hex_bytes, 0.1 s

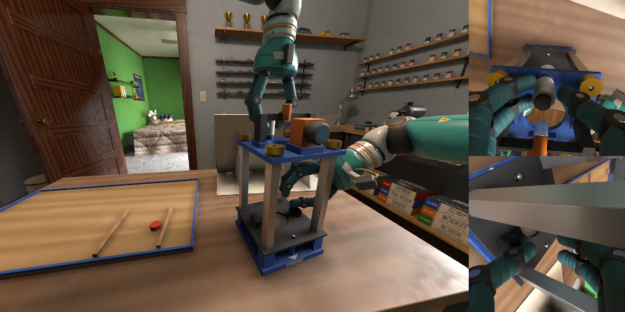R 127 188 307, -81 58 4, -58 -81 3, 22, tips 0 -20 146, 12 19 146, -12 19 146. L 78 30 341, -3 100 -3, 94 4 33, 21, tips 0 19 145, 12 -19 146, -12 -19 147. Base. Head 19 17. Camera 286, 0 30 96, 100 0 0

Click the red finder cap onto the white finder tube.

800800800800800800CEA800800800800800800800800800800800800800800800CC7800800800800800800800800800800800800800800
